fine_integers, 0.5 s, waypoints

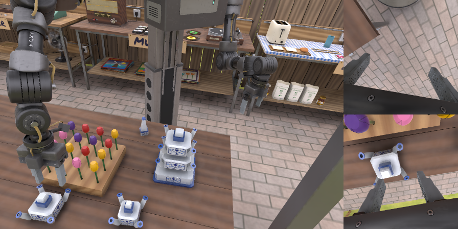R 382 -727 148, 15 -7 -99, 66 75 4, 60. L 440 125 154, 0 0 -100, 0 100 0, 110. Camera 882 -688 691, -64 50 -59, 57 82 7
38182,-72660,14840,10611,27807,-236,5957,43953,12486,15383,-2,31411,5,11000

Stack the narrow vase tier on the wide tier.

36946,-76580,11427,10324,26866,-1417,5956,43990,12505,15374,-18,31413,5,11000
